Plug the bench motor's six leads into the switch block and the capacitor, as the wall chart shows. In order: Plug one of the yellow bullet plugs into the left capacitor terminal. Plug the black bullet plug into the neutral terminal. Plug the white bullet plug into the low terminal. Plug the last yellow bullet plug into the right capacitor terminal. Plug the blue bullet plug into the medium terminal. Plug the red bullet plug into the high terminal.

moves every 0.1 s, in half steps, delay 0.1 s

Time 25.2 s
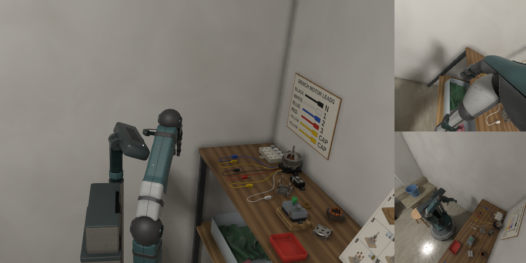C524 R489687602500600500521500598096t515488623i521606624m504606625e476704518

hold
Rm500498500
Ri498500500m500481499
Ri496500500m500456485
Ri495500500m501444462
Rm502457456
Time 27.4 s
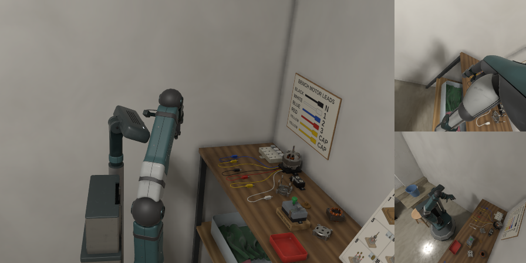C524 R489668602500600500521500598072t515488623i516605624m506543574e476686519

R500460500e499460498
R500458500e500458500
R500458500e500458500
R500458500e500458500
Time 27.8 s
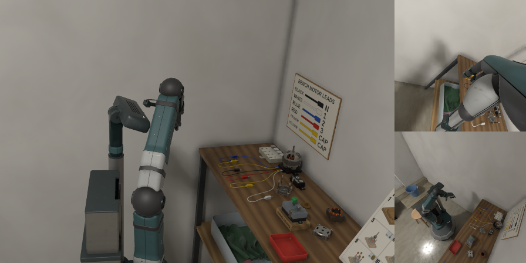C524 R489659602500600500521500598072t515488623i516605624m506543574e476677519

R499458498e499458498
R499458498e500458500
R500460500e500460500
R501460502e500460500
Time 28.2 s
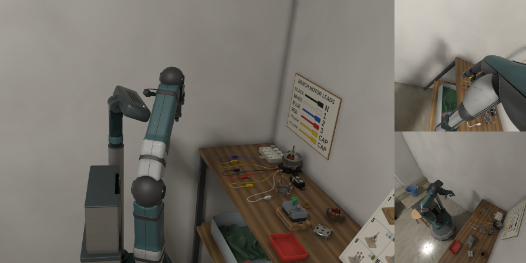C524 R489649602500600500521500598072t515488623i516605624m506543574e476668519

R500460500e499460498
R500458500e500458500
R500458500e500458500
R500460500e499458498
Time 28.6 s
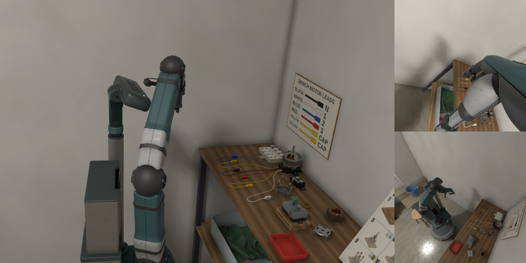C524 R489640602500600500521500598072t515488623i516605624m506543574e476659519

R499458498e500458500
R499458498e500458500
R500460500e499458498
R502458499e500458500
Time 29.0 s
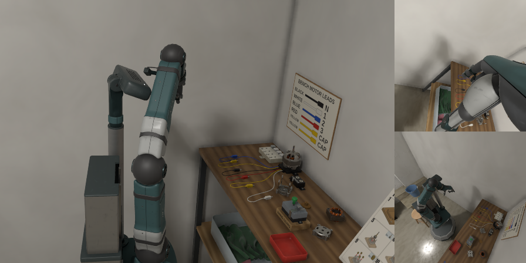C524 R489631602500600500521500598072t515488623i516605624m506543574e476649519

R502460499e500458500
R500458500e500458500
R500456500e500458500
R500456500e500458500
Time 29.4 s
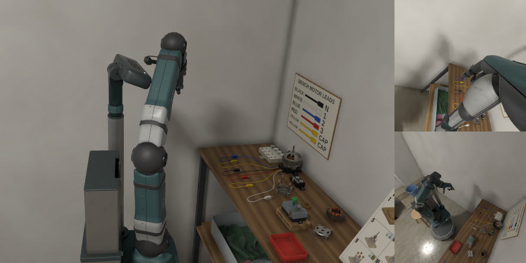C524 R489622602500600500521500598072t515488623i516605624m506543574e476640519

R500460500e500458500
R500460500e500460500
R500460500e499460498
R500460500e499458498
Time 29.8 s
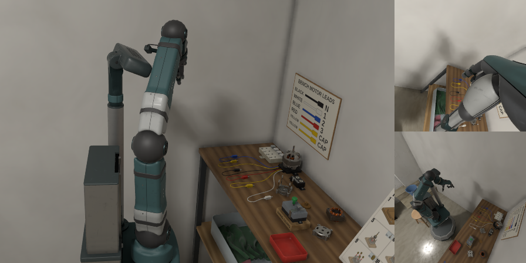C524 R489613602500600500521500598072t515488623i516605624m506543574e476631519

R500456500e500458500
R500456500e501458502
R500460500e500458500
R500460500e499460498
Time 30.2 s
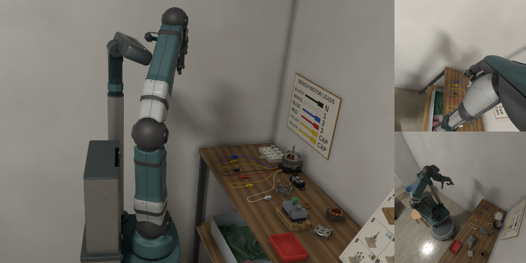C524 R489604602500600500521500598072t515488623i516605624m506543574e476622519

R500460500e499460498
R500466500e498460494
R500472500e498462488
R499478498e498472492
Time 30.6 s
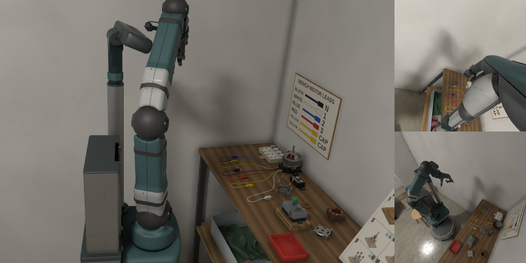C524 R489597602500600500521500598072t515488623i516605624m506543574e476614518

R500484500e499484498
Re501492502
R500496500
hold
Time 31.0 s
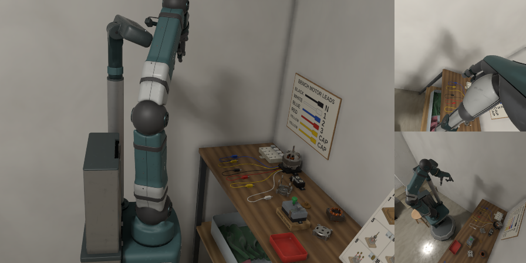C524 R489595602500600500521500598072t515488623i516605624m506543574e476611517

hold
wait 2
B500500504
B501500511
B502500519
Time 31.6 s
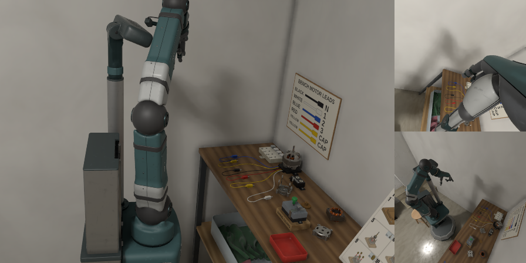C524 R489595602500600500520500598072t515488623i516605624m506543574e476611518

B503500525
B504500532
B505500539
B505500545
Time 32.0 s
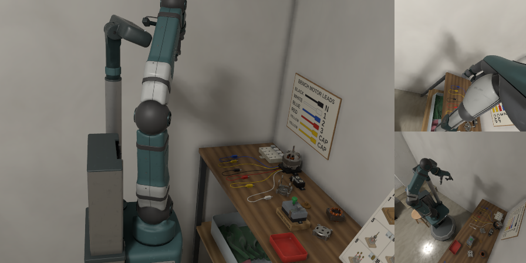C524 R484595604500600500512500599072t515488623i516605624m506543574e479611519

B506500551
B506500556
B507500562
B508500566
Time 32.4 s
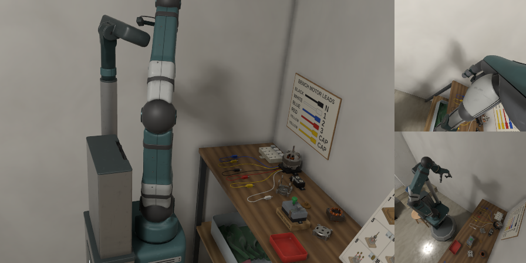C524 R475595607500600500496500600072t515488623i516605624m506543574e483611522

B508501571
R500500500 B508501574
B509501577
B509501579
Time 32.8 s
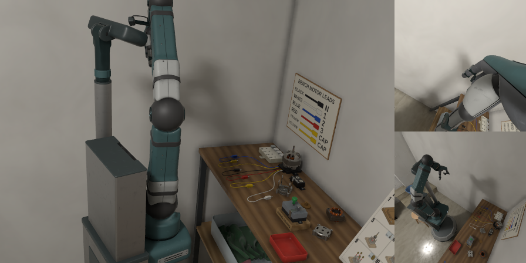C524 R462595609500600500475500597072t515488623i516605624m506543574e488611528

B510501582
B510501583
B510501584
B509501585
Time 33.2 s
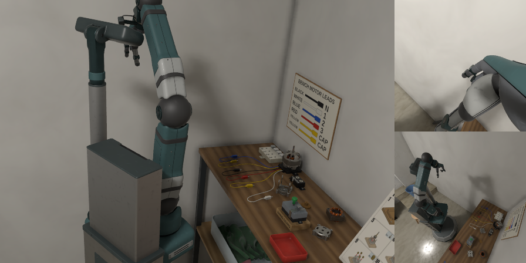C524 R447595607500600500452500588072t515488623i516605624m506543574e493611535

B509501584
B509501582
B510501581
B509501579
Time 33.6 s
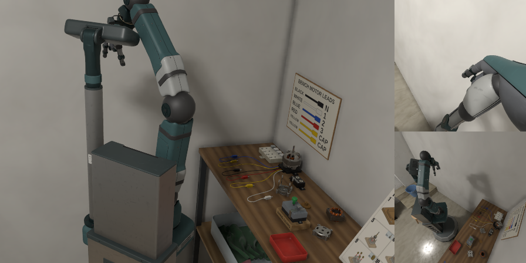C524 R433595601500600500431500573072t515488623i516605624m506543574e495611543

B509501576
B508501572
B508501568
B507501564
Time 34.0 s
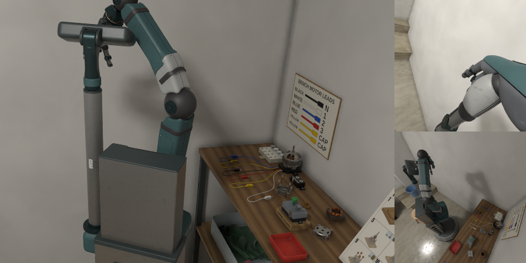C524 R421595593500600500417500555072t515488623i516605624m506543574e495611551

B507501559
B506501554
B505501548
B504501542
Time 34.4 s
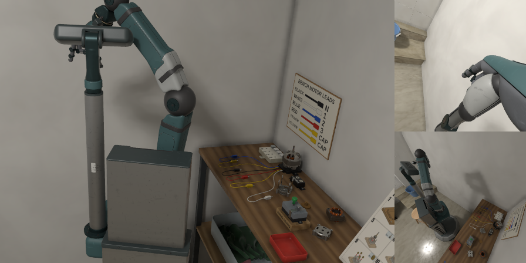C524 R414595586500600500408500540072t515488623i516605624m506543574e494611556

B504501535
B503501529
B502501522
B502500515
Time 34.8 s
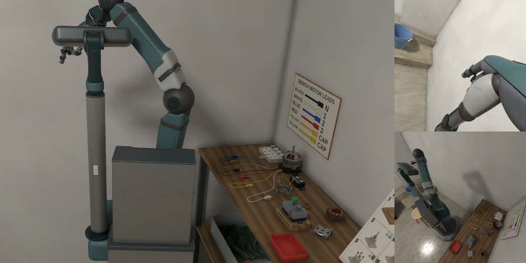C524 R411595581500600499405500530072t515488623i516605624m506543574e494611559

B501500508
R501500502 B499500507
B494500516
B488500532
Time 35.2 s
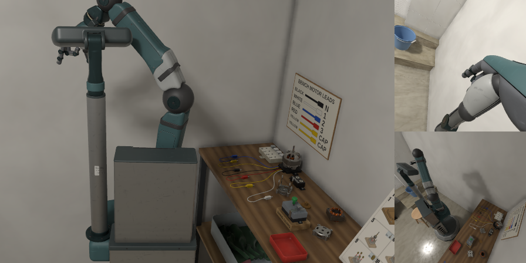C524 R410595579500600499404500528072t515488623i516605624m506543574e493611559

B483500548
B479499561
B476499570
B475499573
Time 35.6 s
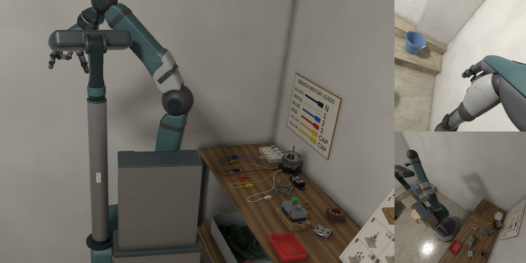C524 R407595561500600499401500514072t515488623i516605624m506543574e493611553

B475498573
B477499568
B481499557
B485499544
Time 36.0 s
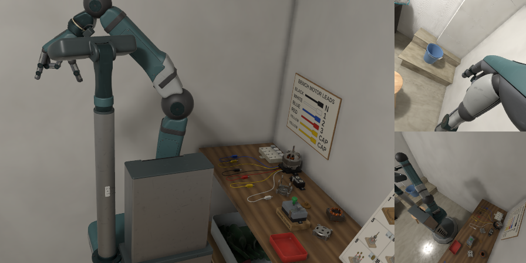C524 R408595537500600500400500494072t515488623i516605624m506543574e494611546

B491499528
hold
hold
hold
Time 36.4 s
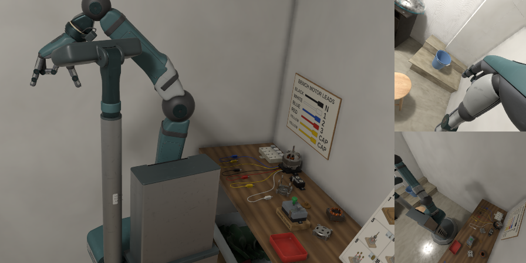C524 R409595529500600500401500487072t515488623i516605624m506543574e494611544

hold
hold
hold
hold
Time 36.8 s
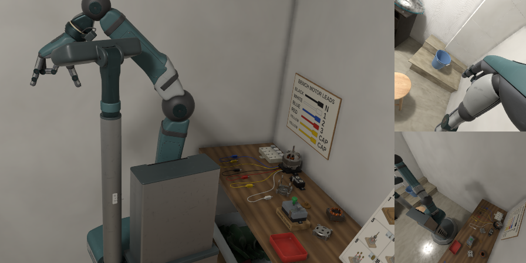C524 R409595529500600500401500487072t515488623i516605624m506543574e494611544

hold
R491502519502504501500t500508501i499493501 B500500500
R481506541505510503500t500512501i499489501
R472510567507516504500t500514501i500487501
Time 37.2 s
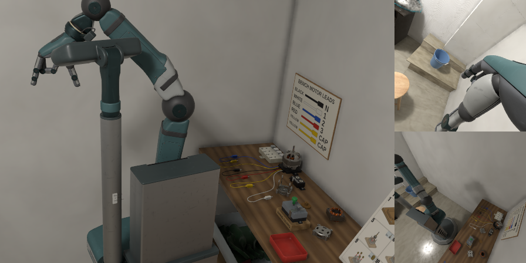C524 R407595533499600501400499491061t515494624i515599625m506543574e494611543

R467514590510522505500t500513500i500487500
R464518609512526507500t500513500i500487500
R466520623514528506500t500513500i500487500
R473522631516528504500t500513500i500487500
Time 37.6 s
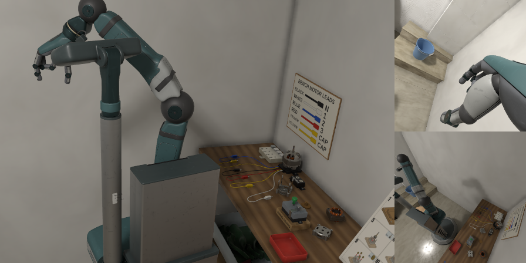C524 R400599554496600509400495508038t515510624i515582625m506543574e493611539

R479524636516526504500t500511500i500488500
R487526638515526502500t500509500i500489500
R498528637515524502500t500508500i500495500
R506530636515522500500t500502500i500496500
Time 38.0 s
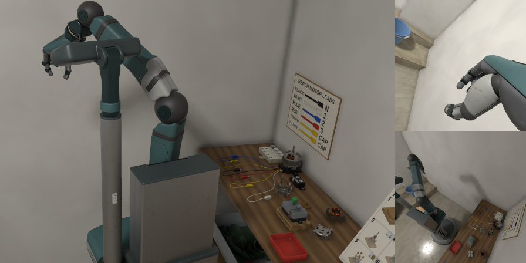C524 R397604582498598519404493526019t515522624i515570625m506543574e488611536

R512530636515522500500t500503500
R520532636514522498500t500503499i500495499
R528534634514522498500t501517496i502483496m500500498
R538534631514520498500t500506499i500494499m500500499
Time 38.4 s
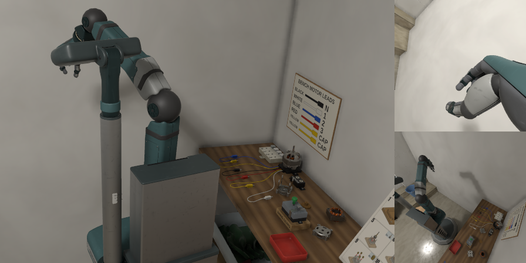C524 R400611610503596528409491540010t515528623i516563624m506543574e483610537

R543536629513520496500t501515496i502487496m500500498
R550538625513518494500t500492502i499510502m500500502
R556542621513518494500
R563542617511518495500m500500502
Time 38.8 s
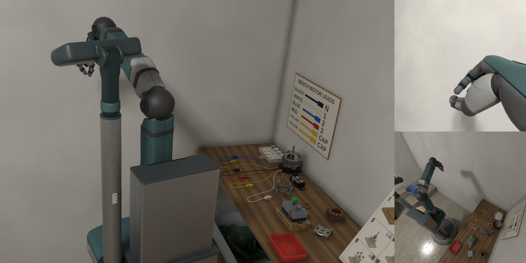C524 R410619636510593535415490552007t516531623i516563624m506543574e478610541

R570542613511518495500
R575546609510518493500
R579546603510516493500
R585548600510516493500
